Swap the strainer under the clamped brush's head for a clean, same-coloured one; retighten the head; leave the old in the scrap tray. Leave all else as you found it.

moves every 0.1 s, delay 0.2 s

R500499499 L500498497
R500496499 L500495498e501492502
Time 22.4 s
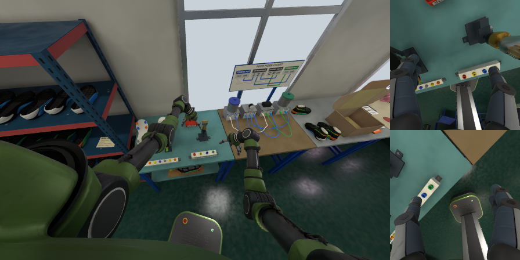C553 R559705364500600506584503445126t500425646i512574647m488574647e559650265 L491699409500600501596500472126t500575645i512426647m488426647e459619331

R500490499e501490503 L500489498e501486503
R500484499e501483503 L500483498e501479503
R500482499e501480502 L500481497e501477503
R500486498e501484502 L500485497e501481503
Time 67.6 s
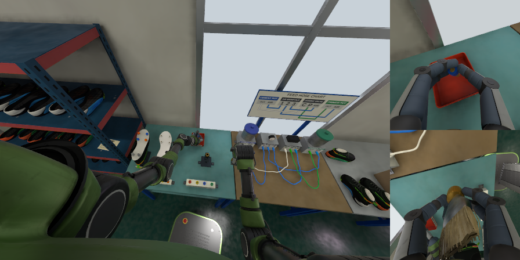C553 R560698339500600500476500403025t500478645i512521647m488520646e553659237 L505729408529557576587517454005t500512645i512497642m488483647e457646303

R500518499e500525502 L499517499e499529494
Lt500490496m500519492e500518496
R500502499501500500500 L500501499
L500499498
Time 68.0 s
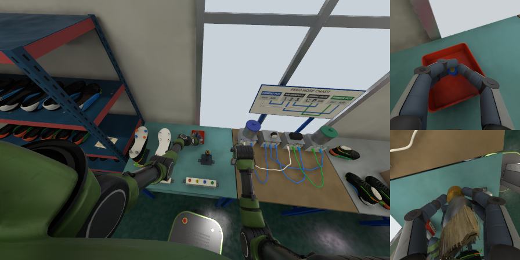C553 R560698338500600499476500403025t500478645i512521647m488520646e553659236 L505730408529557576587517454005t500512645i512497642m488483647e457646303

hold
hold
hold
R499499499 L500501499t500494498m500512496
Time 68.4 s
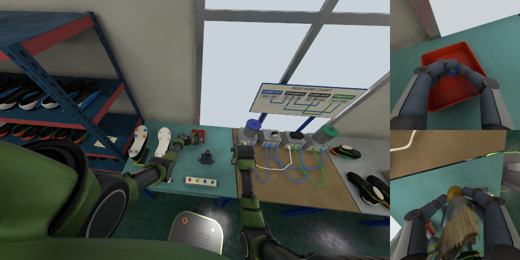C553 R560698339500600500476500403025t500478645i512521647m488520646e553659236 L505729408529557576587517454005t500512645i512497642m488483647e457646303

L500502499t500499500m500502500
Lt500501500i500499500m500499500
Lt500502500i500497501m500498500
Lt500503499i500495500m500497499
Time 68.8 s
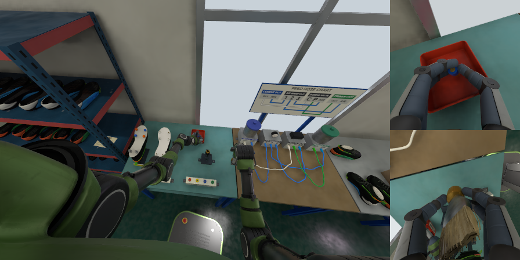C553 R560698338500600500476500403025t500478645i512521647m488520646e553659236 L505729408529557576587517454006t500513646i512497642m488482647e457646303

Lt500507499i500490501m500494499
Lt500509500i500487503m500494500
Lt500507500i500488503m500497500
R500498499 L500497499i500491503m500501500
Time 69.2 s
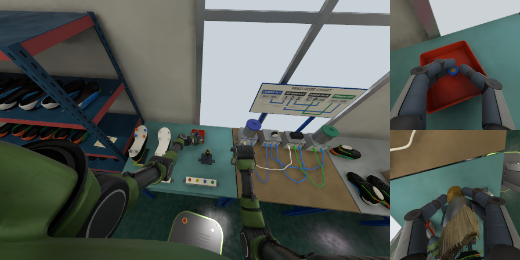C553 R560698338500600500476500403025t500478645i512521647m488520646e553659236 L505729408529557576587517454017t500518645i512491643m488478647e457646304

R500493499e500494502 L500492499i500494502e501493501
R500484499e500485502 L500484498t500500501e501485501
R500475499e500477503 L500474498e500478499
R500469499e500474503 L500468498e500476496
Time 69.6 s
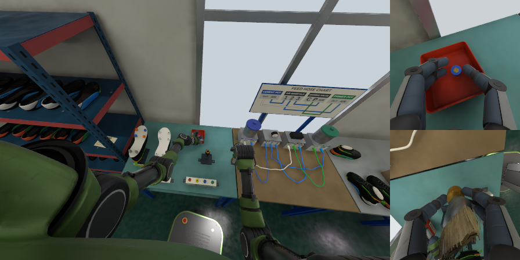C553 R560697338500600500476500403025t500478645i512521647m488520646e553660236 L505729408529557576587517454028t500523645i512480646m488477647e457646303

R500469498e500473503 L500468498e500476497
R500471498e500474503 L500471498e500475499
R500475499e500474502 L500475499e501473503
R500481499e500475501 L500481499e502469509
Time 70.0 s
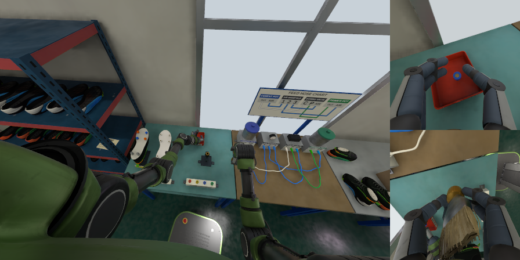C553 R560696338500600500476500403025t500478645i512521647m488520646e553660237 L505728408529557576587517454028t500523646i512479647m488478647e457648302

Le502478509
hold
hold
hold
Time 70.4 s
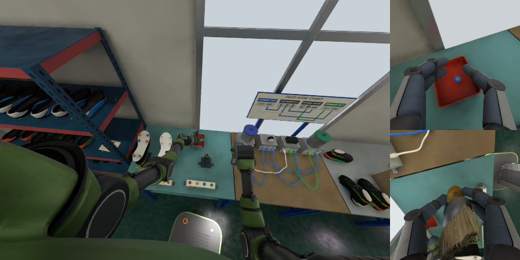C553 R560697338500600500476500403025t500478645i512521647m488520646e553659236 L505729408529557576587517454028t500523646i512479647m488478647e457646303

hold
L500498498
R500499499 L500496494499499500500
L501493487497498501500
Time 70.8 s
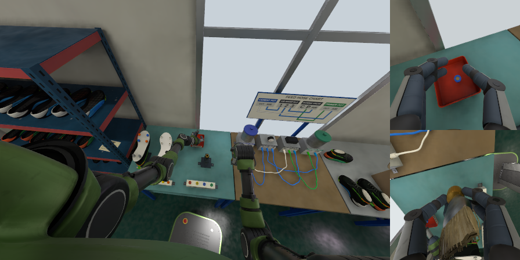C553 R560697338500600500476500403025t500478645i512521647m488520646e553659236 L505729408529557576587517454028t500523646i512479647m488478647e457646303

L502490476494497501500
L504485466491496501500
L505481455489495502500
L506478448487495502500
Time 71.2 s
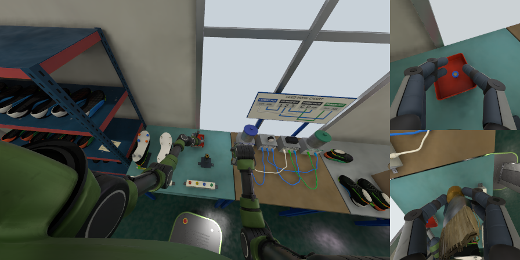C553 R560697338500600500476500403025t500478645i512521647m488520646e553659236 L505727403527561574588515455028t500523646i512479647m488478647e456649296

L505476443485494503500
L506475442484494503500
L506475441484493502500
L506475441484493502500
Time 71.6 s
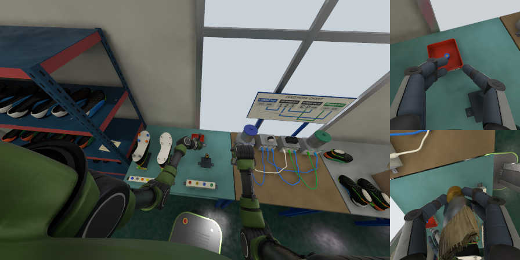C553 R560697339500600500476500403025t500478645i512521647m488520646e553659237 L507720386521573565590511459028t500523646i512479647m488478647e454657279

L506476440484493502500
Rt500514496i500487495m500489496 L506477440484493503500
L506483439483493503500
L506490439482493503500
